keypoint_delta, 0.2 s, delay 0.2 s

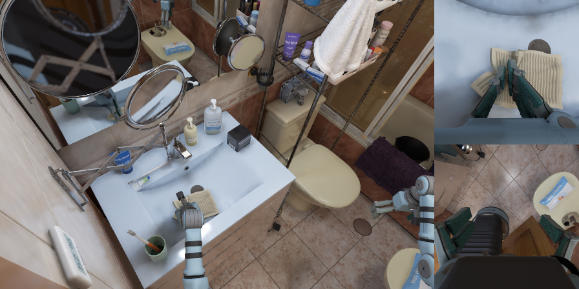R 677 948 408, 0 100 0, 99 0 -14, 120. L -101 1018 463, -21 81 54, 88 -8 46, 5. Camera 1835, 2 79 61, 100 -3 0

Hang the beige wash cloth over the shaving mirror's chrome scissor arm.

R498500501501500500501500500 L497464501497501496506500500
